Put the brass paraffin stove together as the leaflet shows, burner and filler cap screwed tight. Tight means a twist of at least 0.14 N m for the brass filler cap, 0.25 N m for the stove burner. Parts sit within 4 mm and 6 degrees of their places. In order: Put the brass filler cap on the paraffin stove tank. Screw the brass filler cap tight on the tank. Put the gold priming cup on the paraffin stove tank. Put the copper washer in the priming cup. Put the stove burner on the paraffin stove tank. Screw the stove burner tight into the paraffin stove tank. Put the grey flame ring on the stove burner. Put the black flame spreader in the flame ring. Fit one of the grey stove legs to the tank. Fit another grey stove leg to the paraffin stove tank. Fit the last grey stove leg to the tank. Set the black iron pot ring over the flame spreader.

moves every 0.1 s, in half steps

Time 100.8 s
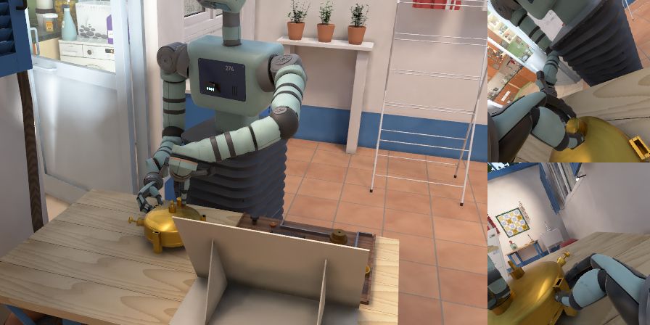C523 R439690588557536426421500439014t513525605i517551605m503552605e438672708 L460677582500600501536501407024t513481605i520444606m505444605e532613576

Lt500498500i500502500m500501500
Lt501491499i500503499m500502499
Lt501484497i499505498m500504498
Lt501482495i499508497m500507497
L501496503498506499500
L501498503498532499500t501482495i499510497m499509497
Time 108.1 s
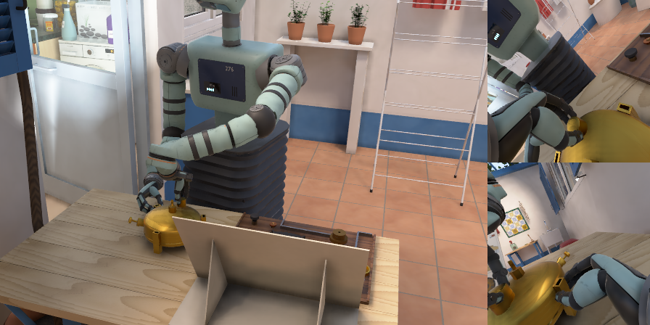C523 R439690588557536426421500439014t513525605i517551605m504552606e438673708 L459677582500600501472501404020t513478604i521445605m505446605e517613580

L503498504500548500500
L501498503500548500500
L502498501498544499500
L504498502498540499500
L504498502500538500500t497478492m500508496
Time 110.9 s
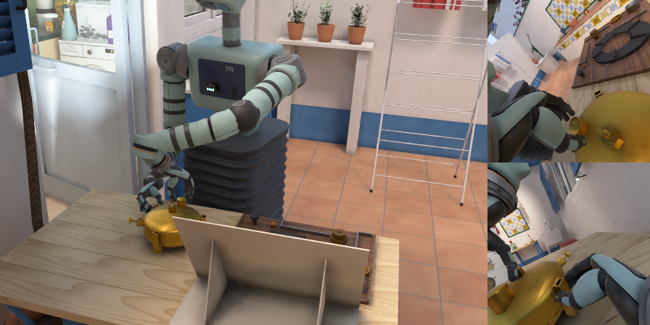C523 R439690588557536426421500439014t513525605i517551605m504552605e438673708 L459676582501600501412501453035t513485604i520437605m505437605e505611585

L502490501498536499500
L501488503500536500500
L501484503500536500500e496484500
L502478501500534500500e495474497
L502470501500534500500e498466495
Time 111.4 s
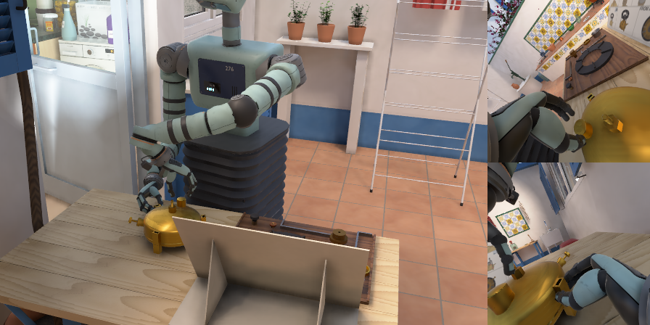C523 R439690588557536426421500439014t513525605i517551605m504552605e438673708 L459672582501600500401501485035t513485604i520437605m505437605e504607585

L501464503500534500500e498462495
L499462502500534500500e500460496
L500466500500530500500e500466496
L502474501500522500500e499476497
L502482501500514500500e498484499
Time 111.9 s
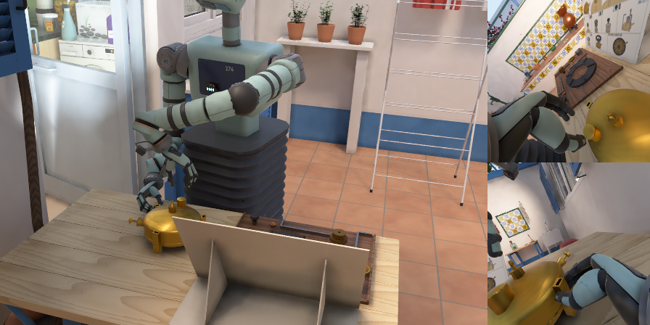C523 R439690588557536426421500439014t513525605i517551605m504552605e438673708 L459664582500600500401500512035t513485604i520437605m505437605e504598583

L502488501
L501494503500502500500
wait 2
L502498501i500499500
Lt499503501i499496501m500504499
Lt499510501i497487501m499516490
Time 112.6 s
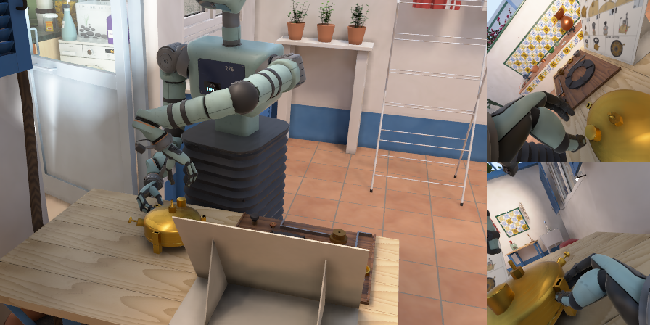C523 R439690588557536426421500439014t513525605i517551605m504552605e438673708 L459663582500600500401500514036t513485605i520436606m505437605e504597583

Lt500519500i496480500m499523476
Lt500522498i495479498m500521463
Li495486497m501512472
Lt500509498i498494498m500502484
Li498499499m501501493
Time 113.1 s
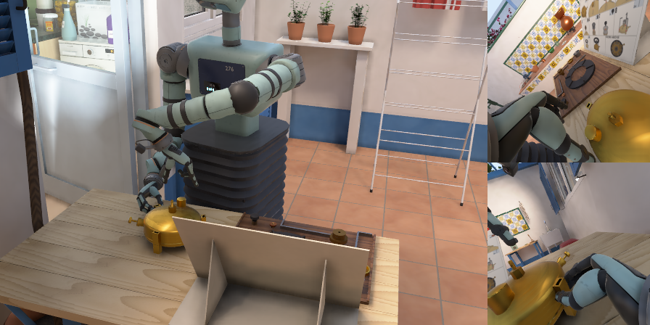C523 R439690588557536426421500439014t513525605i517551605m504552605e438673708 L459663582500600500401500514058t513509604i514413605m505463567e504597583

Lm500500496
hold
L507496499500498500500t500492501i500505500m500500499
L521496495498494504500t500490502m500500499
L542494487496490507500t500495501i500499500
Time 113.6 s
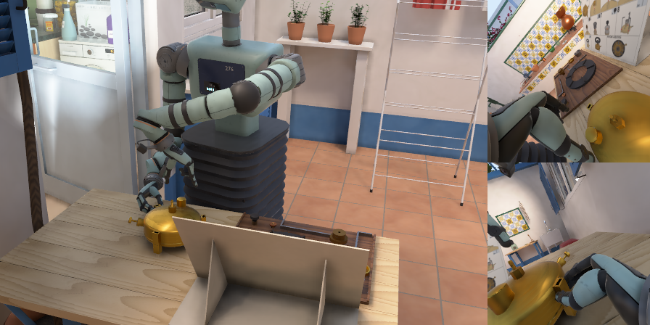C523 R439690588557536426421500439014t513525605i517551605m504552605e438673708 L461663581499600499401499512050t513504604i513421607m505463562e506596582

L566492479494484513500t500497501i500498500
L583490472492480516500t500489501i500506501m500500499
L596488469490478515500t500499500i500500499m500500501
L601488468488476516500t500496500i500502500m501500500
L601490468486476515500t500505499i500494498m500500501
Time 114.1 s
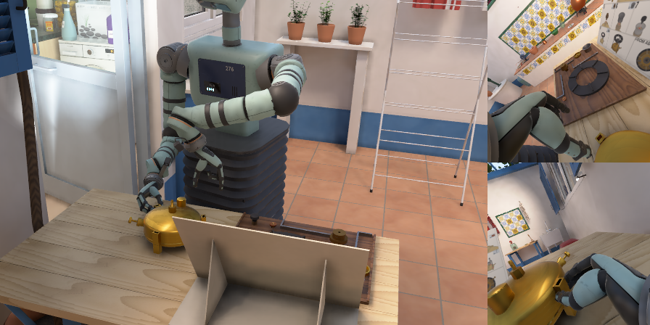C523 R439690588557536426421500439014t513525605i517551605m504552605e438673708 L483661573485598489401485494043t513498605i513422606m505464562e534594574

L598496468485480513500t500500499i500499500
L597502468481484511500t500504499i500499499
L597510468480486508500
L596520469479488507500
L595526471475490505500t500501500i500499500
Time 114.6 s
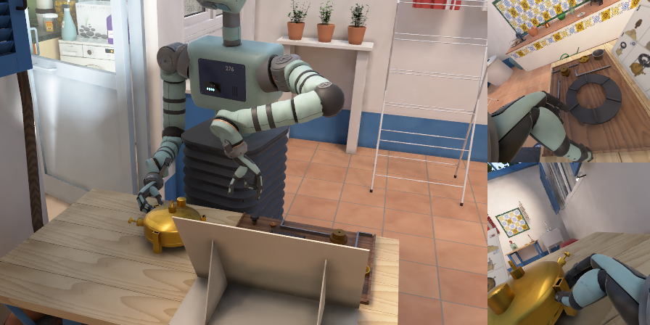C523 R439690588557536426421500439014t513525605i517551605m504552605e438673708 L510663563478592469406472484047t513502604i513420605m505464563e565595577

L595526471476492504500
L593526470477496502500
L594526468474502498500
L596526469473506496500
L595526471474510494500
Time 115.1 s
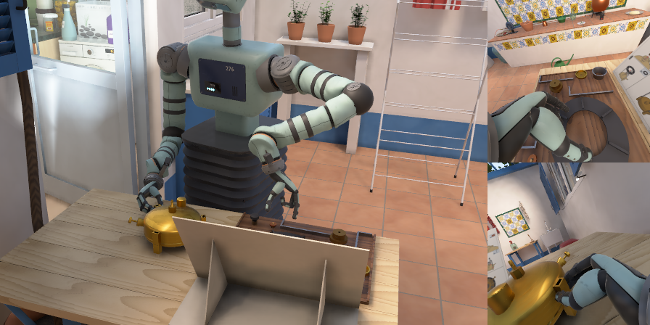C523 R439690588557536426421500439014t513525605i517551605m504552605e438673708 L536671552477582448406467490048t513502604i513419605m505463563e586596588

L593526470475514492500
L593528470476516490500
L594528468477518488500
L594526468479522485500
L594526468481528484500
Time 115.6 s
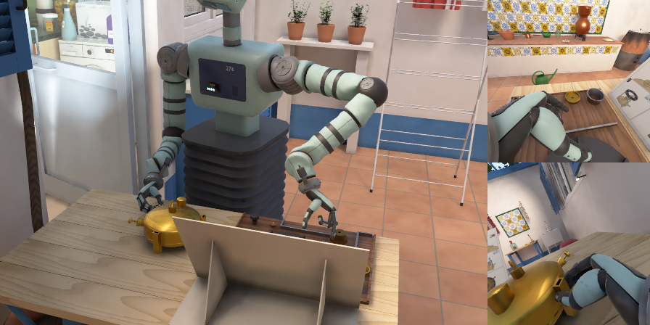C523 R439690588557536426421500439014t513525605i517551605m504552605e438673708 L561679542474572435404477512048t513502604i513419605m505463563e597594597

L597526468485532481500
L594524468488534479500
L587522469493536479500
L573518474495530479500
L551512483496522485500
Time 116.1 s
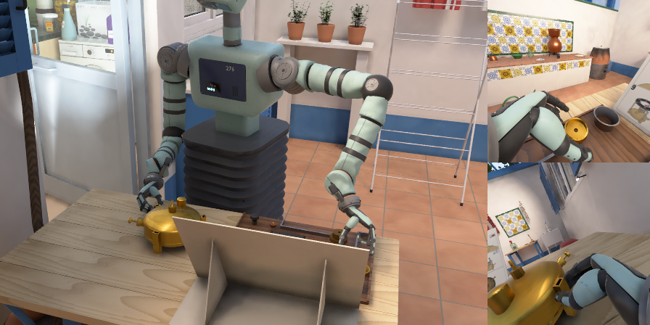C523 R439690588557536426421500439013t513525605i517551605m504552605e438673708 L585686533468571438410497543048t513502604i513419605m505463563e602594602

L530506493497512492500
L513500497499504497500
hold
hold
hold
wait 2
